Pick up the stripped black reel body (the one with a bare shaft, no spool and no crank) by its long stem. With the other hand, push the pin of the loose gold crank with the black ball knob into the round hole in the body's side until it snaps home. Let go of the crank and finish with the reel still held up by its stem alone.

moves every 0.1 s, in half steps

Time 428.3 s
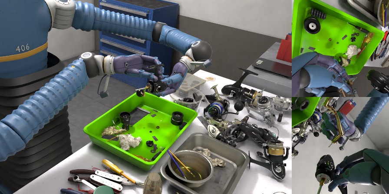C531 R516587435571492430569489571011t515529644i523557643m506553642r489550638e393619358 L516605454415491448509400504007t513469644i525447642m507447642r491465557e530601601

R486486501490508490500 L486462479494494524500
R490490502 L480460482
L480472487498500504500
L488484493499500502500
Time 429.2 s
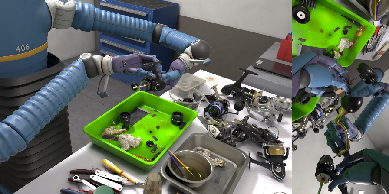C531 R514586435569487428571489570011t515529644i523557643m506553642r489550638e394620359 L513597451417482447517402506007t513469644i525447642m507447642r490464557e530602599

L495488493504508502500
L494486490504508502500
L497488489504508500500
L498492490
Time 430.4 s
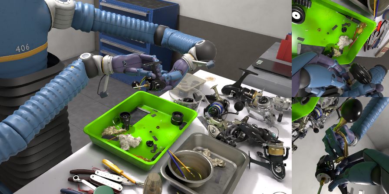C531 R514586435569487428571489570011t515529644i523557643m506553642r489550638e394620359 L514596447414482452520402500007t512469644i524447642m507447642r490464557e532602591

L505494487505504503500
L503494486
L504496488502500501500i496513494
Ri497483493r500495497 L500496491
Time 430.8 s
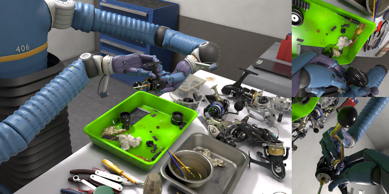C531 R514586435569487428571489570011t515529644i523557643m506553642r489550638e394620359 L515595445413482453521402497007t512469644i524447642m507447642r490464557e533602587

L499496493
L500496496
L500496496
hold
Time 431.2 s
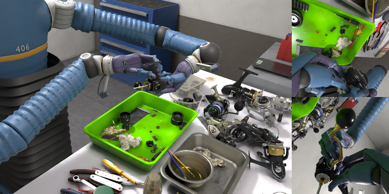C531 R514586435569487428571489570011t515529644i523557644m506553642r489549637e394620359 L516596444413482453521402497007t512469644i523447642m506447642r490464557e533602586

hold
hold
L497496501
hold
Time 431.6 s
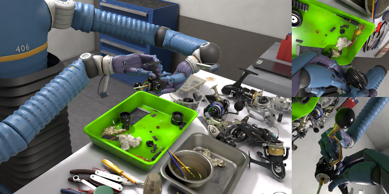C531 R514586435569487428571489570011t515529644i523557643m506553642r489549637e394620359 L516596444413482453521402497007t512469644i523447642m506447642r490464557e533602586

L495494502
L494494503
L495496504
L495496504
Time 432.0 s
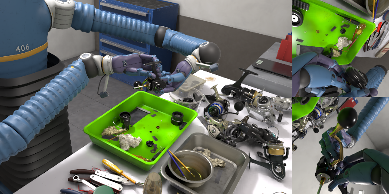C531 R514586435569487428571489570011t515529644i523557643m506553642r489549637e394620359 L515595444414482453521402497007t512469644i523447642m506447642r490464557e533602587

hold
hold
hold
Lt502487499i499507497m500506497
Ri498482492m500491495r501496499 Lt500499500i500500501m500501500
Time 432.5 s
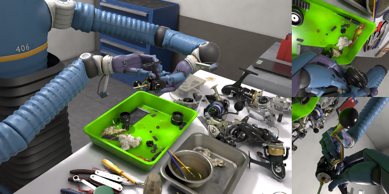C531 R514586435569488428571489570011t515530644i523557643m506553642r489549637e394620359 L515595445414482453522402497008t513469644i523446642m507447642r490464557e533602587

Lt500501500i500499500m500499500
hold
Lt500501500i500500499m500500499
Lt500501500i500499499m500499499
Lt500506500i499496499m500495499r500500501
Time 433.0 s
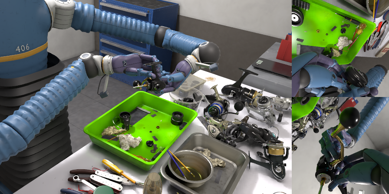C531 R514586435569487428571489570011t515529644i524557643m507553642r490550638e394620359 L515595445414482453522402497012t513471644i523443642m507445642r490464558e533602587

Lt501508500i500493499m499493499r501502506
Lt502506500i500495500
Lt502504500i501499500m500498500r500502507
L503496504r500502506
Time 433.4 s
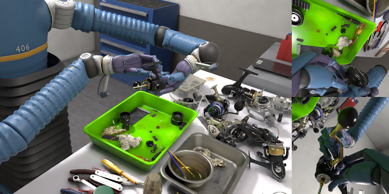C531 R514586435569487428571489570011t515529644i524557643m507553642r490550638e394620359 L515596445413482453521402497022t514475644i523438642m506439642r491467565e533602587

L515500510t501504500r500502506
L535502523e500496509
L559500538t500506500m500501501e499492515
L572492548r500500501e498492517
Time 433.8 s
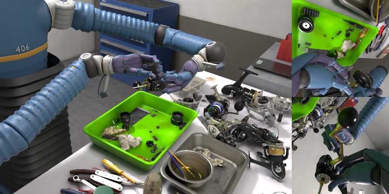C531 R514586435569488428571489570011t515529644i524557643m507553642r490550638e394621359 L524596451414482453522402497024t515479645i524439642m506439642r491468570e533601590

R496496498498500499500 L573486550t499502500e499490515
Rm499491495r500494497 L559482543t500498500
L540484531
L520486518
